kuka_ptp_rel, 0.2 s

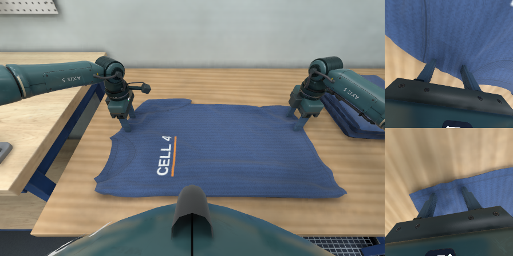R joints 63 44 -61 63 -111 90 -75, 560 -369 815, 0 0 -100, -100 0 0, 60. L joints 87 34 -106 72 -86 72 -53, 556 227 815, 0 0 -100, -100 0 0, 60. Torso joints 354. Base. Head 0 48. Camera 107 0 1280, 67 0 -74, 0 -100 0

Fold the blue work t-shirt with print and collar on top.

R: PTP_REL {A1 0.05, A2 -0.02, A3 -0.06, A4 -0.05, A5 0.14, A6 0.39, A7 -0.02}
R: GRIP(55.3)
L: PTP_REL {A1 0.03, A2 0.27, A3 -0.02, A4 0.34, A5 -0.06, A6 -0.02, A7 0.06}
L: GRIP(54.6)
